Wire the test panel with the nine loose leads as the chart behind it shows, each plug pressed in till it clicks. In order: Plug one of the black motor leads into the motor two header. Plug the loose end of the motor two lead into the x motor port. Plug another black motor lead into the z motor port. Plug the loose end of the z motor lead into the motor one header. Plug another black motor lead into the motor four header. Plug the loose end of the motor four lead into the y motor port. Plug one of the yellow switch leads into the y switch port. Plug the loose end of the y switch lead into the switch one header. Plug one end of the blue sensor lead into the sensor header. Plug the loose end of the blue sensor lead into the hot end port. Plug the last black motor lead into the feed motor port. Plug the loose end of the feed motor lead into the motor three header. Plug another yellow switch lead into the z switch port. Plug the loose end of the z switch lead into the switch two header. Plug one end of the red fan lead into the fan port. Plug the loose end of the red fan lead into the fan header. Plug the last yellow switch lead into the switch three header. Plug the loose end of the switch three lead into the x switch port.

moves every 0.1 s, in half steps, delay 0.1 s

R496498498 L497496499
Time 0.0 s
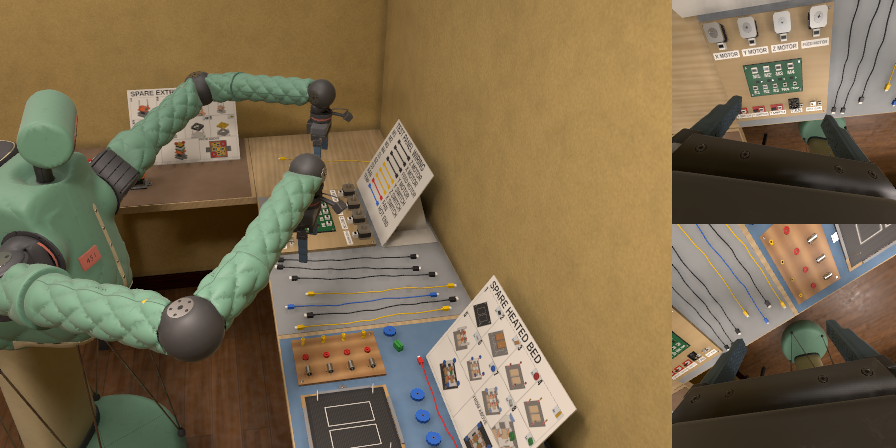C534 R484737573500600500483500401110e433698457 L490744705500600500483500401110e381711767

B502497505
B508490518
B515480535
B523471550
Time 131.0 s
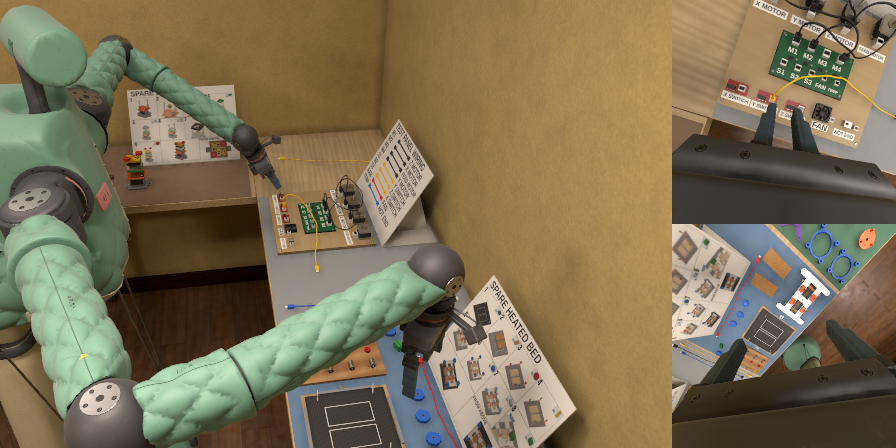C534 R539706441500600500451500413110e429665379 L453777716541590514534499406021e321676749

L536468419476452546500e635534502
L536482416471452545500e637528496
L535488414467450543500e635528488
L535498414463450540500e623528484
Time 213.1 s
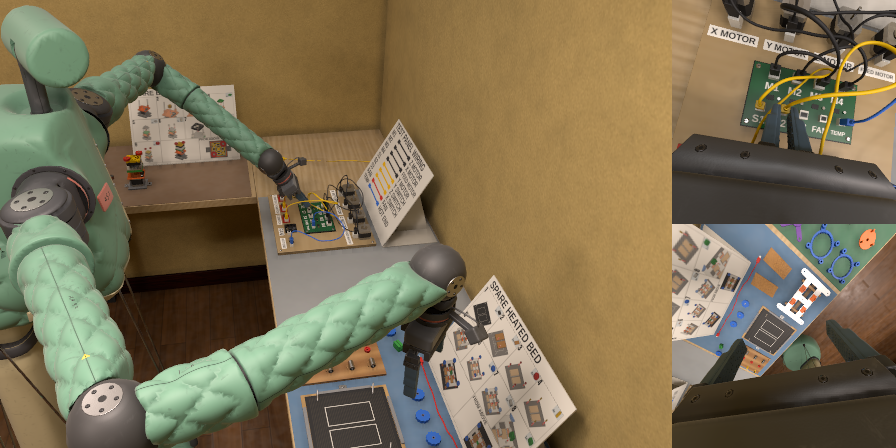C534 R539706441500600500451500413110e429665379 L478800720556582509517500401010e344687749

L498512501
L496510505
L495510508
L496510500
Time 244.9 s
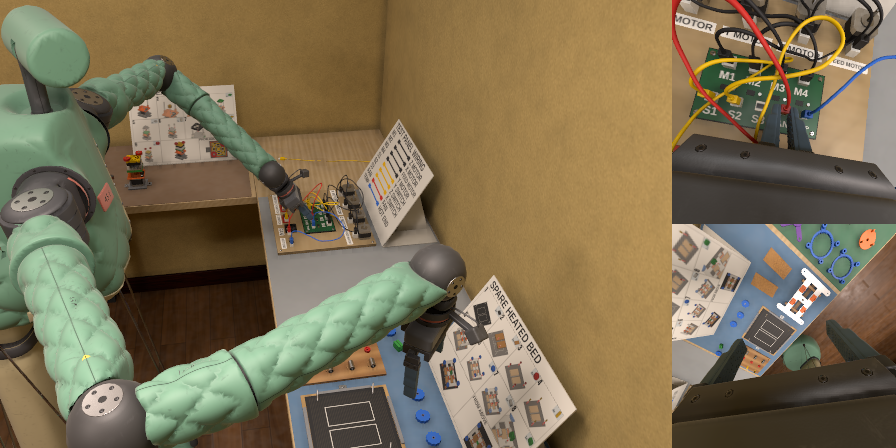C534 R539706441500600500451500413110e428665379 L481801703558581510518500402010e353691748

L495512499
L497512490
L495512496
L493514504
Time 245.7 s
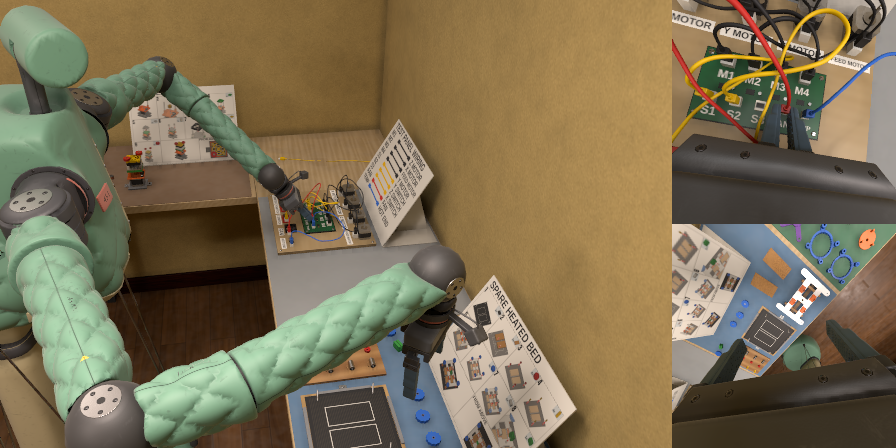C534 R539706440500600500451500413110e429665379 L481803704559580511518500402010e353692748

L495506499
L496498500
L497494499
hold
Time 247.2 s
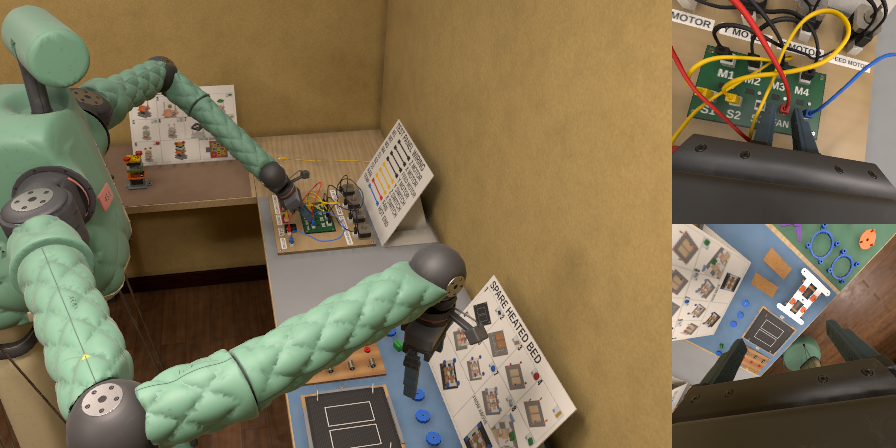C534 R539706441500600500451500413110e428665379 L481802703557582510518500402021e353692748

L488494500
L477488497
L472464496
L476438495
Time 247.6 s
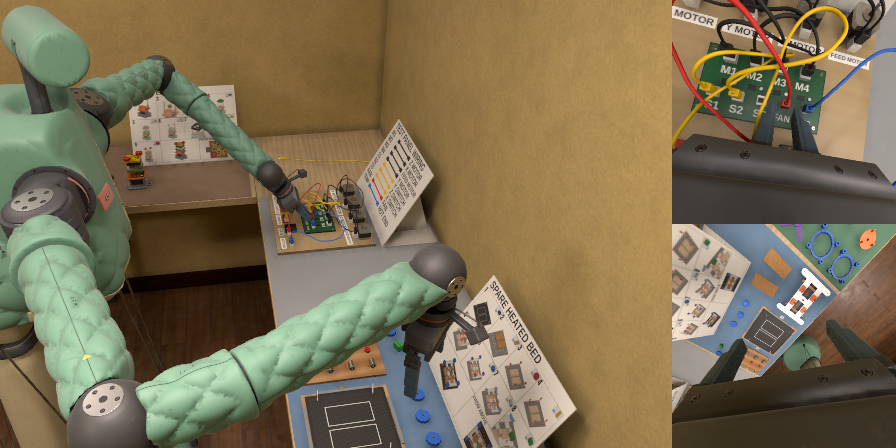C534 R539706441500600500451500413110e429665379 L478801703557582510518500402021e351691748

L478410502
L473394509
L469390514
L468400517
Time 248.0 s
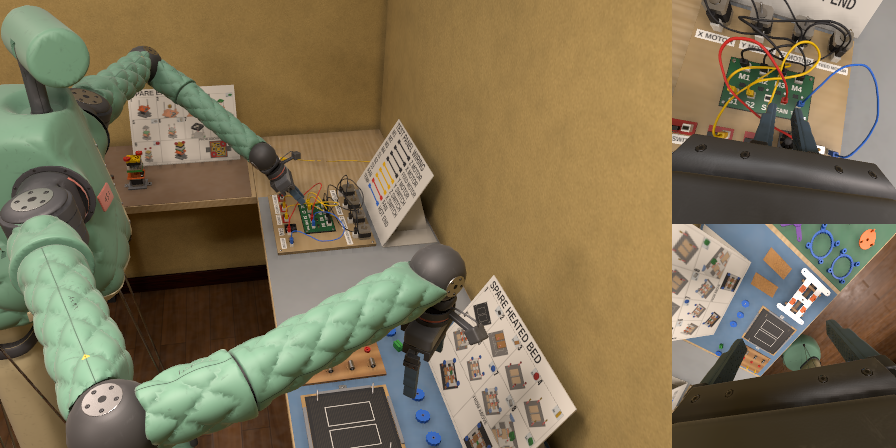C534 R539706441500600500451500413110e428665379 L473782704557582510518500402021e341684750

L472422516
L479440512
L488464507
hold
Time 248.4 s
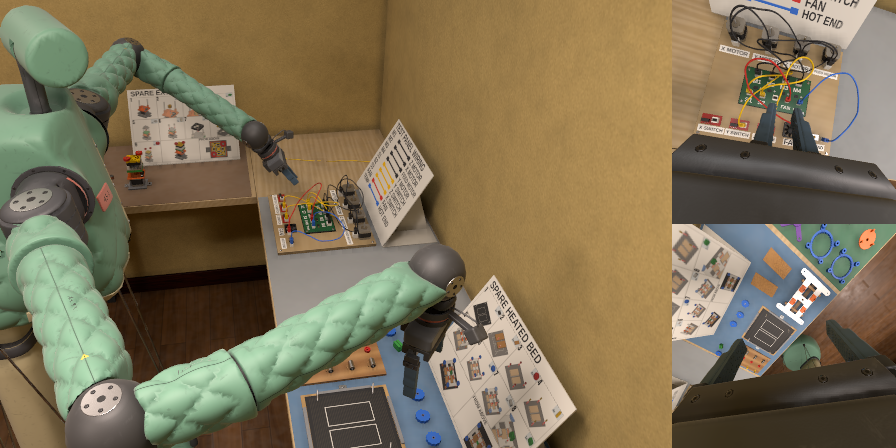C534 R539706441500600500451500413110e429665379 L468766706557582510518500402021e329678750

hold
L498498501
hold
B501505500
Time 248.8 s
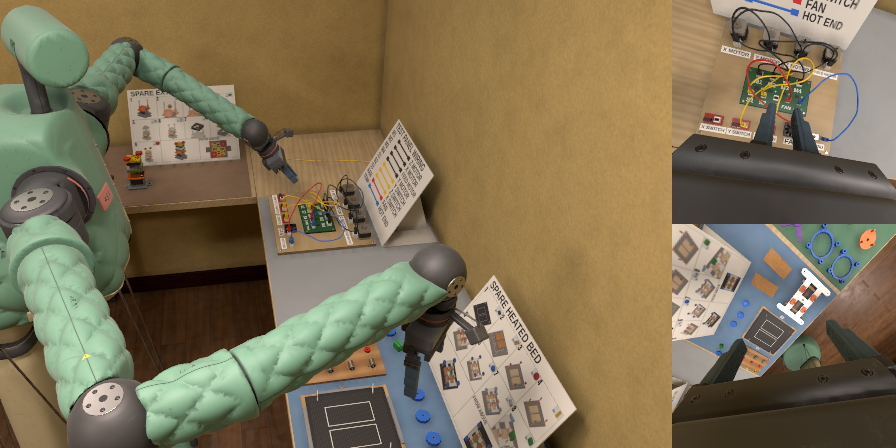C534 R539706441500600500451500413110e429665379 L468766707557582510518500402021e328677750

B503514500
B506525499
B509536499
B512545499
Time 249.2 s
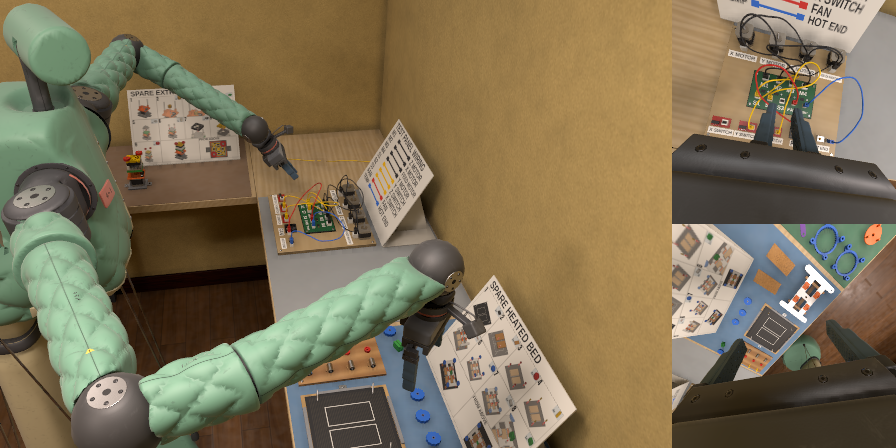C534 R539706447500600501451500413110e429665385 L468765713557582510518500402021e328677756

B513551500
B514555500
B514555499
B514555499
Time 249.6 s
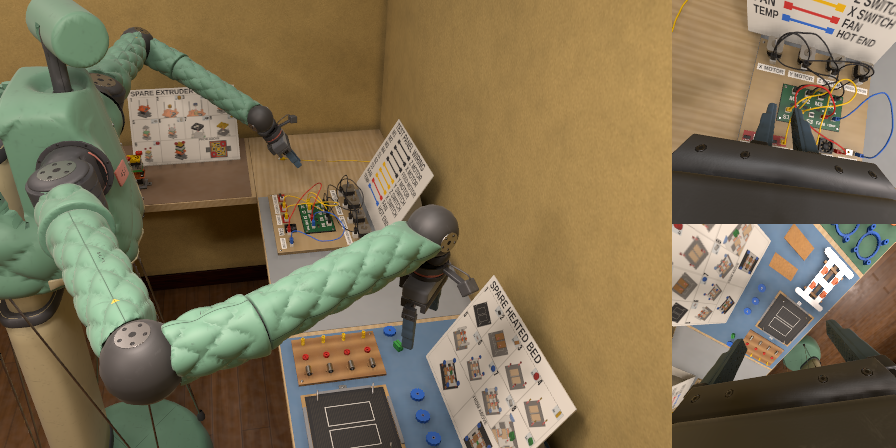C534 R541705471500600500451500413110e430665406 L470767737557582510518500402021e330677777

B512550500
B510542500
B508531500
B505521500
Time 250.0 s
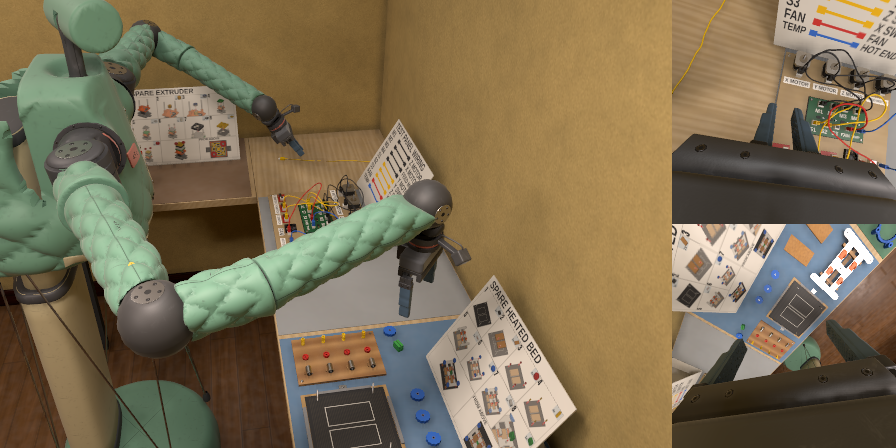C534 R541705491500600500451500413110e430665427 L471766757557582509517499401021e331677798

B502510500
hold
hold
hold
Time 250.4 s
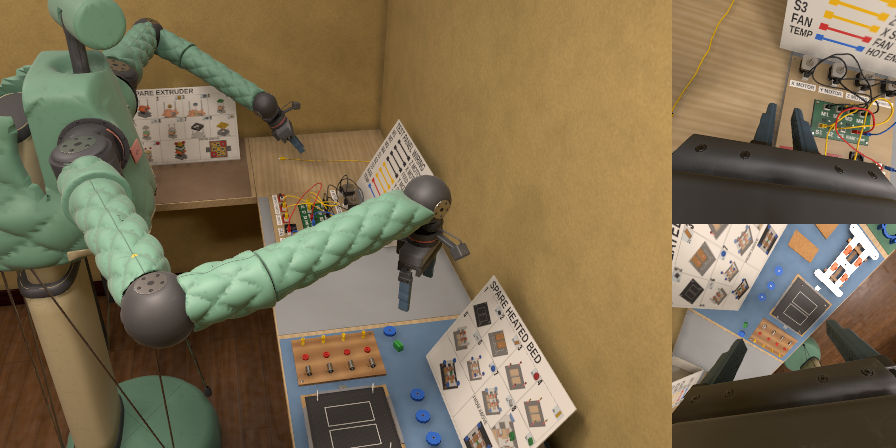C534 R541706493500600500451500413110e430665432 L471766760557582510517500401021e332677804

hold
hold
hold
hold
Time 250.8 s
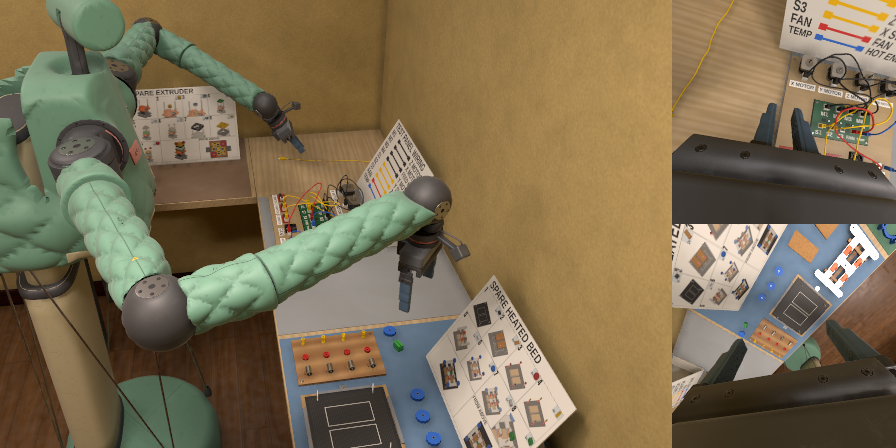C534 R542706494500600500451500413110e431665432 L472766760557582510517500401021e332677804

hold
hold
hold
L514500515499488505500
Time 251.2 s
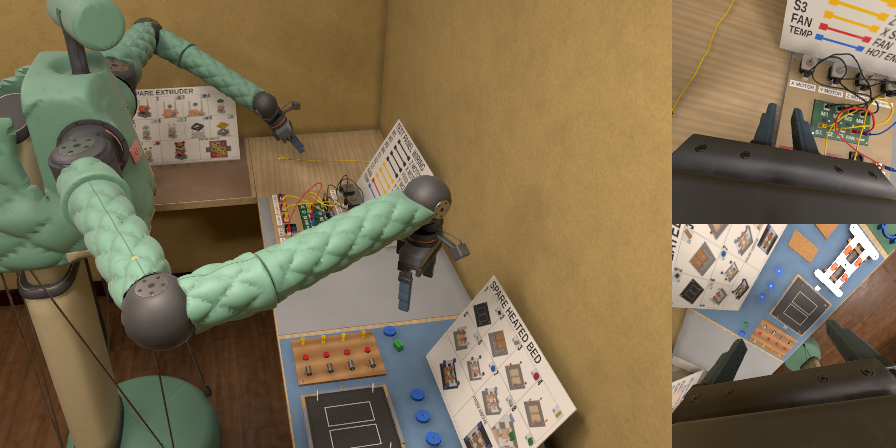C534 R541706493500600500451500413110e431665432 L471766760557582510517500401021e332677804

L532504535496476514500
L548506551493460520500
L552508557489448525500
L551508558487440529500
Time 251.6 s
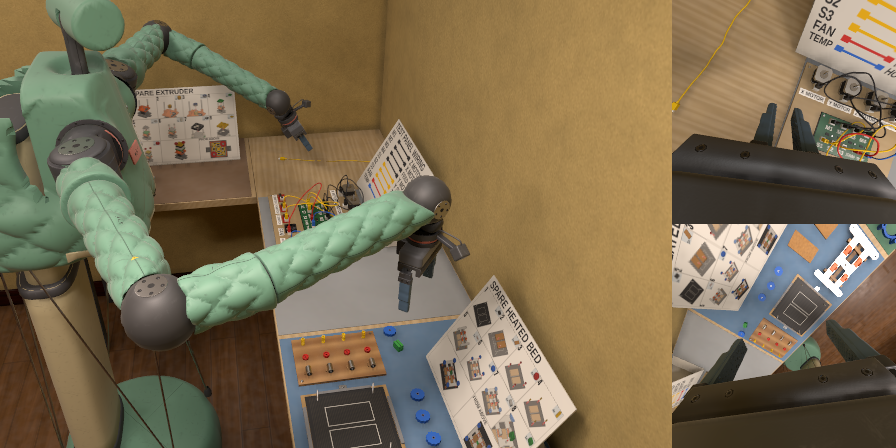C534 R541706493500600500451500413110e431665432 L479767768545588517538499407021e340679804

L548506553482438529500
L544504548478434527500e607514486
L541504543476434523500
L540504541473436521500
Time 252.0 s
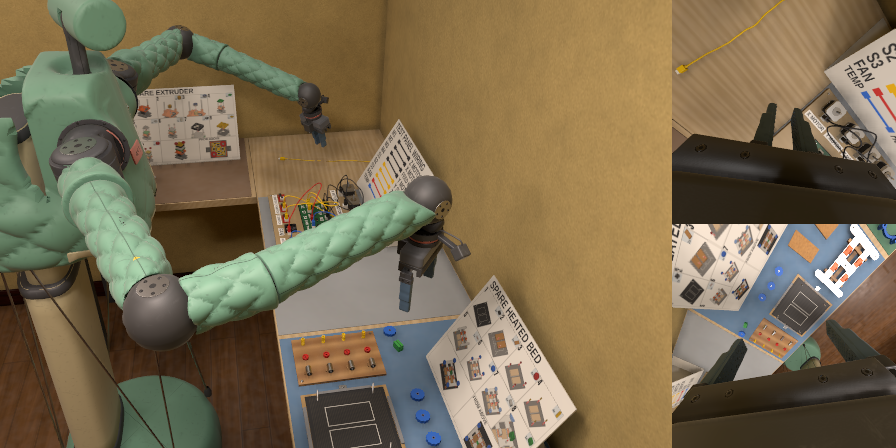C534 R542706494500600500451500413110e431665432 L489769779517597518575499434021e359683802

L538508538469436518500
L542508536469436514500
L543510533468436509500
L544510532466436506500
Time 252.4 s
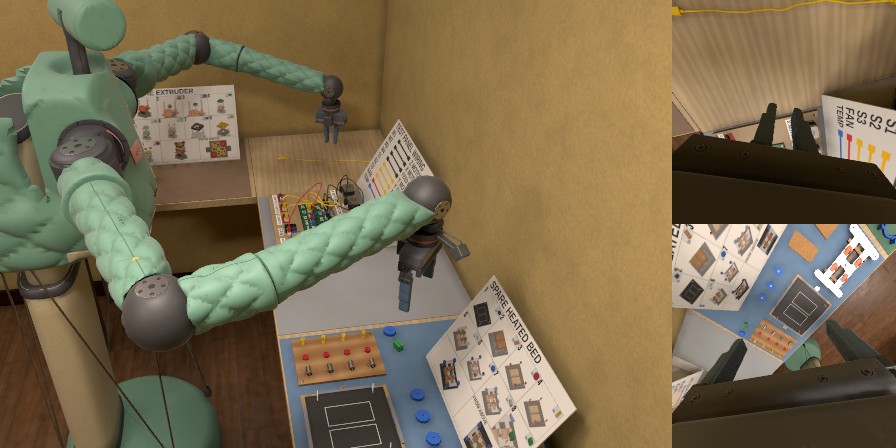C534 R541706493500600500451500413110e430665432 L499771787500600499597500476021e374686799

L544512532465434500500e550522482
L546512531465434495500
L547512533467436491500
L550516533467434487500
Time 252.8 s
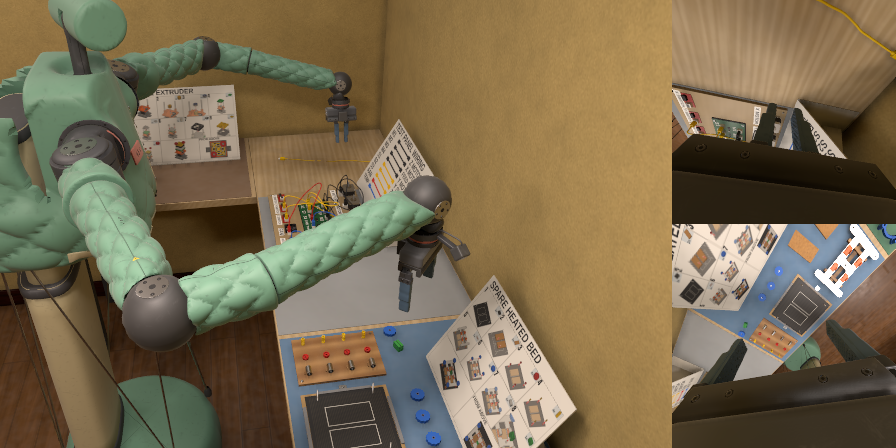C534 R541706493500600500451500413110e430665432 L509774793506597475597500524021e381690797

L551518535468434484500
L552520537472436479500
L555522538474434476500
L557526541477434472500e507540489
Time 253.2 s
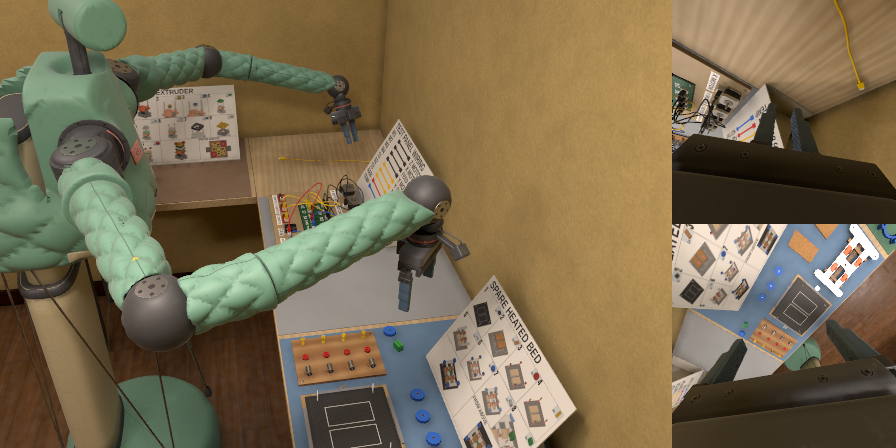C534 R541706493500600500451500413110e430665432 L520779801533587463575500566021e382697795

L559528544480434470500e509540488
L559534549483434468500e514546485
L558538552488436468500e518550480
L557540550492442467500e529554474
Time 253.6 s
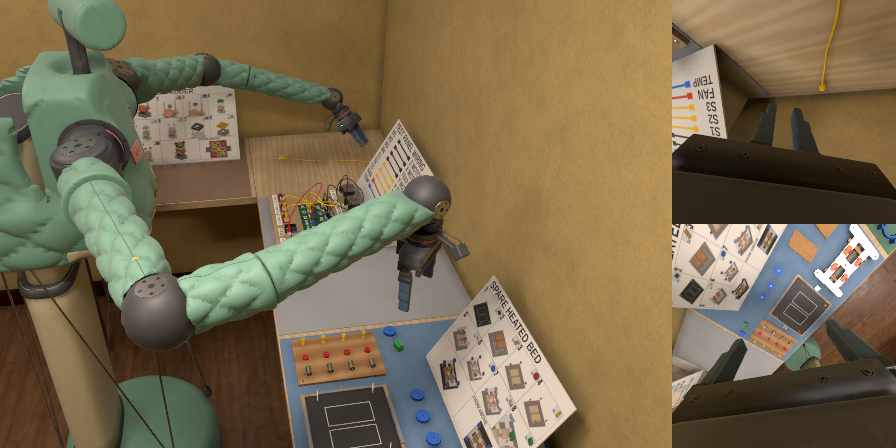C534 R541706493500600500451500413110e430665432 L533786811565572474536501593021e380704794

L554542549497450472500
L545538541500464479500
L534530531501478486500
L518516515500490493500
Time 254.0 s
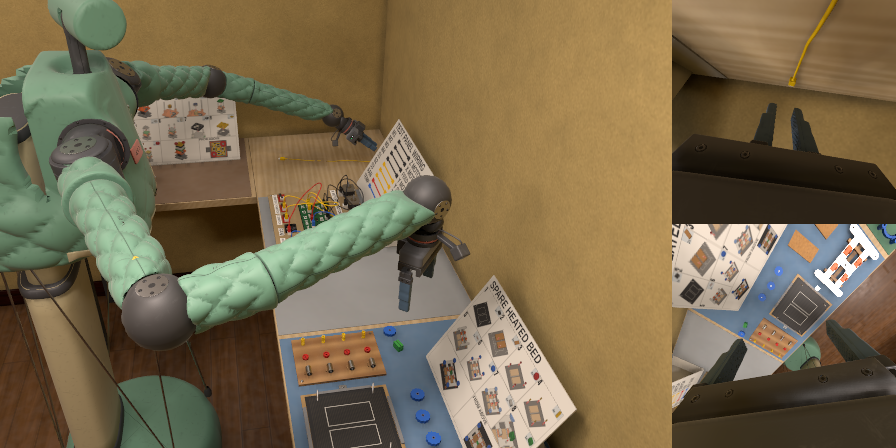C534 R541706494500600500451500413110e430665432 L543795821581559495506501600021e385713789

L505504504
hold
hold
hold
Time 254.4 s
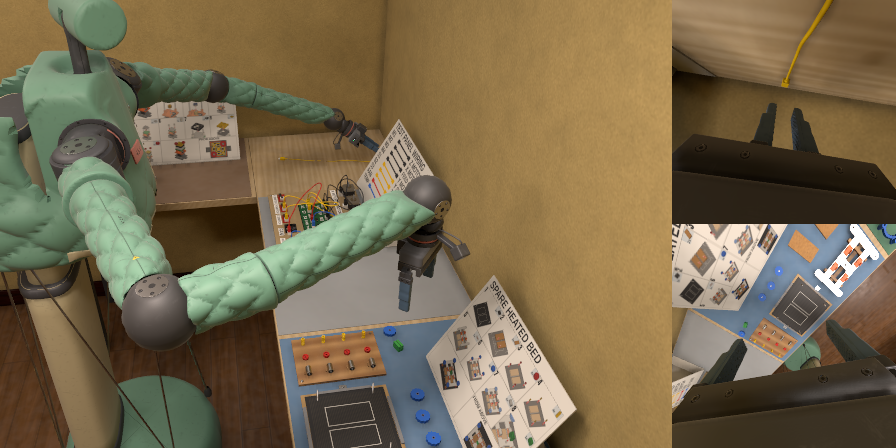C534 R541706494500600500451500413110e430665432 L545797823582557497503501600021e387717787

hold
L498496497
L498494497
hold
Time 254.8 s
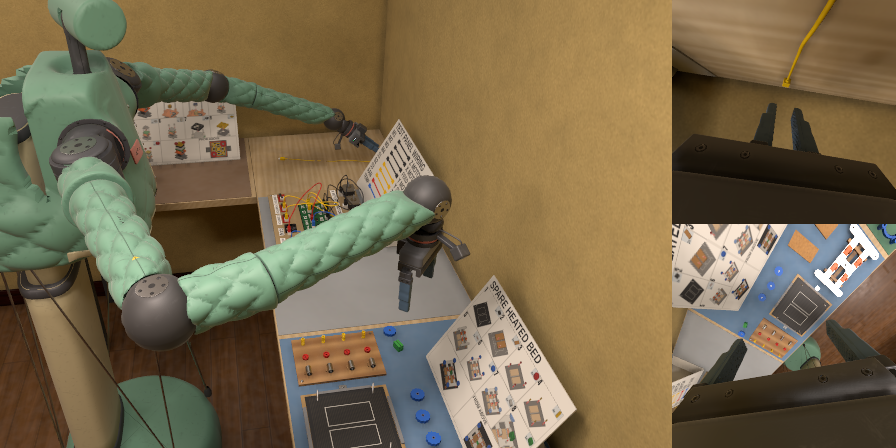C534 R541706493500600500451500413110e430665432 L545797822582557497503500600021e388717787

hold
hold
L515510498
L533528497502498499500
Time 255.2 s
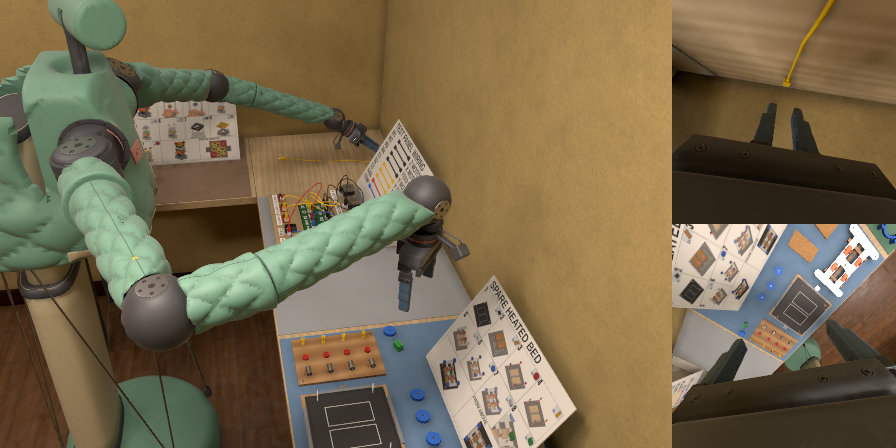C534 R541706493500600500451500413110e430665432 L545796822582557497503500600021e387716787

L545544494
L543550498
L530546496
L514536496501498502500
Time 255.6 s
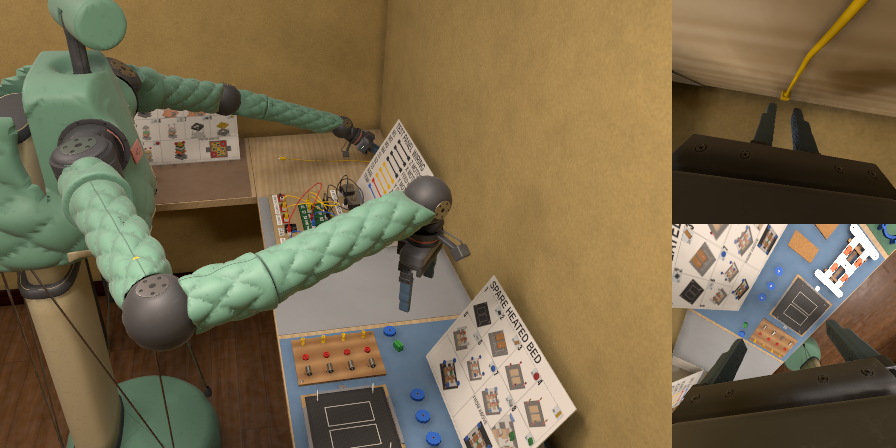C534 R542706493500600500451500413110e430665432 L554806822582557498503500600021e399725778

L502516499
hold
hold
hold
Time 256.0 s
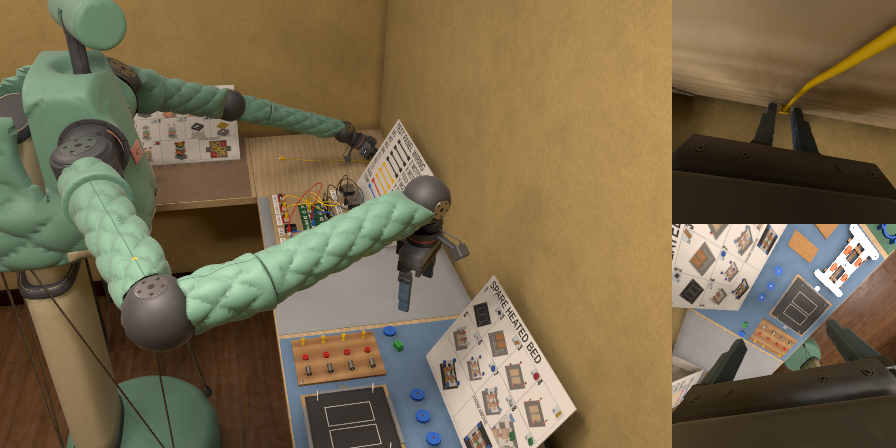C534 R541706493500600500451500413110e430665432 L555810822582558499502500600021e403729774

L500498500
L500498500500500500478
hold
hold
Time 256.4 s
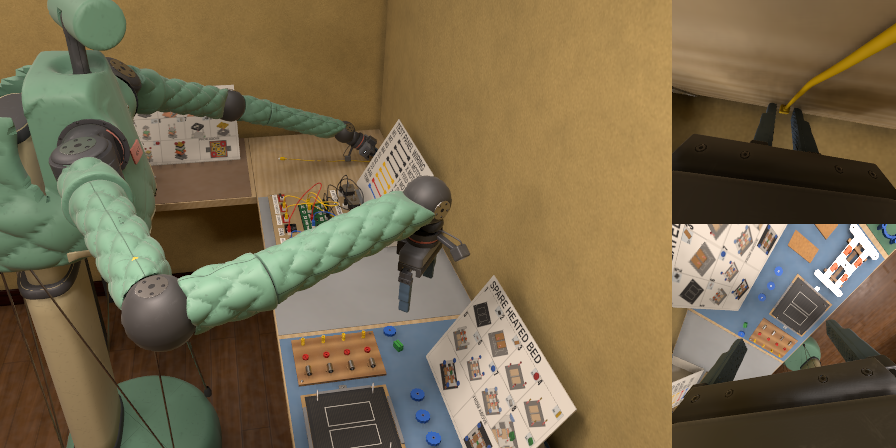C534 R541706493500600500451500413110e430665432 L555810822582558499502500600021e404729774

hold
hold
hold
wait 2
L487470498
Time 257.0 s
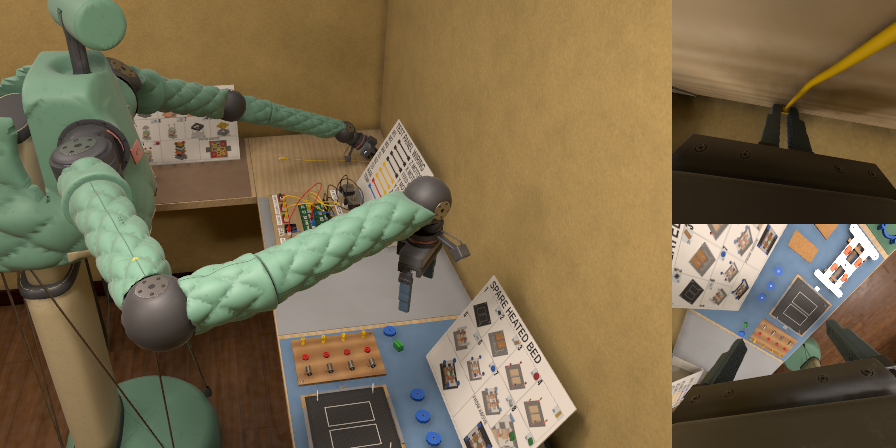C534 R541706493500600500451500413110e430665432 L556810822582558499502500600010e404729773

L476442495501504502500e475460536
L454414492501518509500e461436553
L435400485501534518500e459428552
L421394484504544523500e460428547
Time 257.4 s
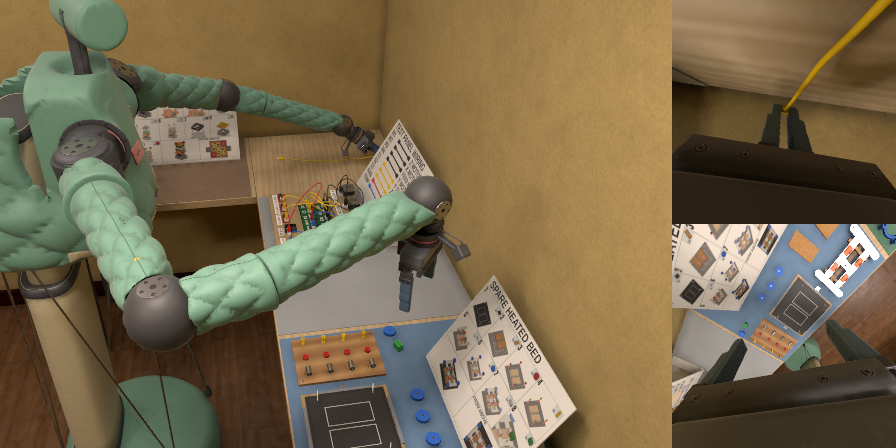C534 R542706493500600500451500413110e430665432 L552801820580560495506499600010e396720782

L416400480506552526500e472434535
L419412469510556529500
L425424456513558530500
L432438443514560529500
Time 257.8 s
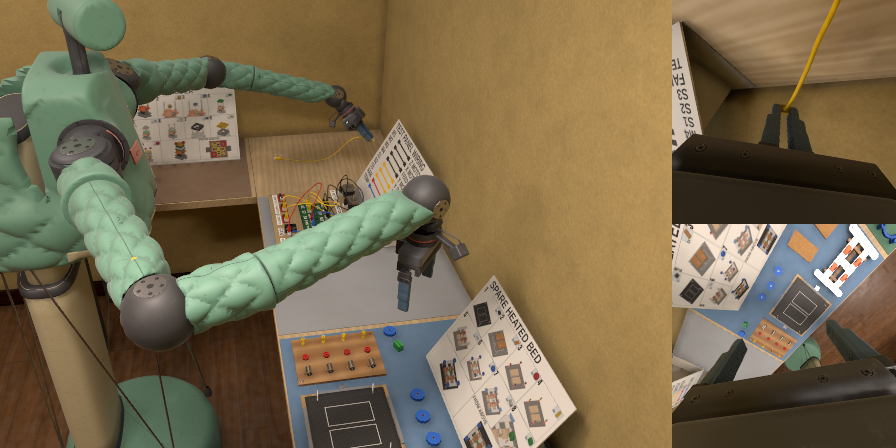C534 R541705493500600500451500413110e430665432 L535781816563574474540498592010e384704792

L436448431519562528500
L442460421522564526500
L448468412525564523500e527470495
L454478409528564521500
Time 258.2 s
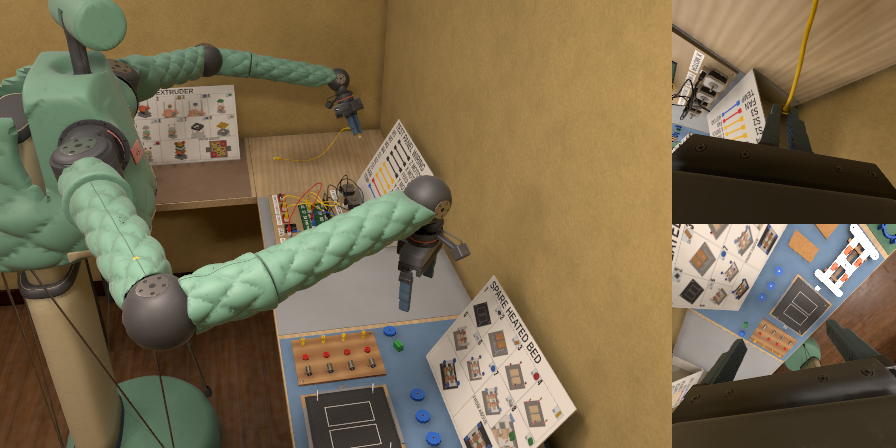C534 R541706494500600500451500413110e430665432 L522771802533587464575499566010e382695795

L455480408531564517500
L458486409531562514500
L458484409533562509500
L458484409534564506500
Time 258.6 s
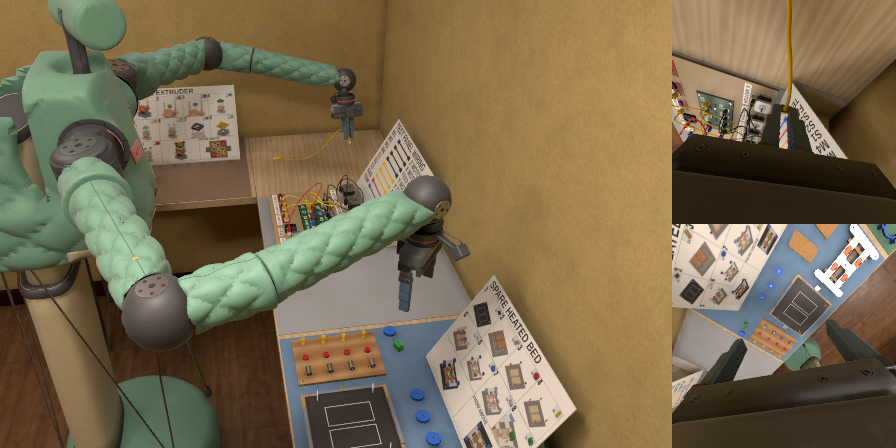C534 R541706493500600500451500413110e430665432 L513768784508597476597499526010e384690796

L456484410533564501500e519486496
L456486410533562497500e511486498
L455486411531560493500e504490500
L454488409530560492500e506492499
